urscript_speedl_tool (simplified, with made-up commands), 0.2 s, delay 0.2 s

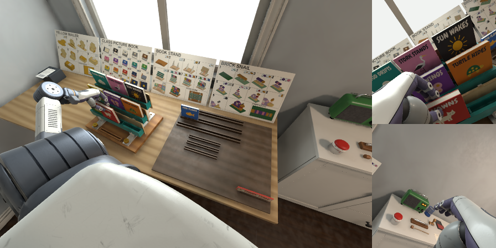R 594 373 47, 32 85 42, 50 -53 68, 96, tips 15 -12 123, 21 106 124, 4 106 125, -13 107 122, -28 104 102. L -405 545 527, 23 97 6, -43 16 -89, 7, tips 16 -34 124, 24 -56 125, 7 -56 125, -10 -43 56, -22 -42 51. Base. Head 37 52. Camera 753, 0 79 61, 100 0 0

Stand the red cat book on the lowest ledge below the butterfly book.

right: speedl(in_tool([0.000, 0.000, 0.000, 0.00, 0.00, 0.00]), a=5)
right: rq_move(0)
right: set_thumb([0.000, 0.000, 0.000])
right: set_index([0.000, 0.000, 0.000])
right: set_middle([0.000, 0.000, 0.000])
right: set_ring([0.000, 0.000, 0.000])
right: set_little([0.000, 0.000, 0.000])
left: speedl(in_tool([-0.002, -0.015, 0.013, 0.00, 0.00, 0.00]), a=5)
left: rq_move(255)
left: set_thumb([0.000, 0.000, 0.000])
left: set_index([0.000, 0.000, 0.000])
left: set_middle([0.000, 0.000, 0.000])
left: set_ring([0.000, 0.000, 0.000])
left: set_little([0.000, 0.000, 0.000])
set_base([0.000, 0.000, 0.00])
set_head([0.00, 0.00])
